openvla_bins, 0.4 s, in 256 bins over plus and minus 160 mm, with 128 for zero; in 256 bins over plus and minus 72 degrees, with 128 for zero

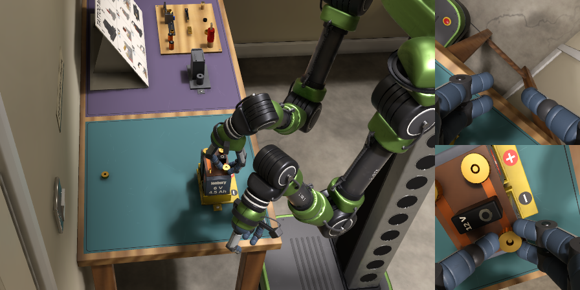R 22 58 1608, -5 66 75, 99 15 -6, 11, tips 0 -15 144, 12 13 145, -12 14 146. L 63 231 1398, -6 66 75, -67 52 -52, 25, tips 0 21 145, 12 -21 147, -12 -20 147. Base. Camera 1365, 6 -66 -75

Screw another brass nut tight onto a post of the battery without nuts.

128 128 128 130 105 102 33 128 117 132 128 137 131 128 137 131 128 128 128 128 128 128 50 128 128 128 128 128 128 128 128 128 128 128 128
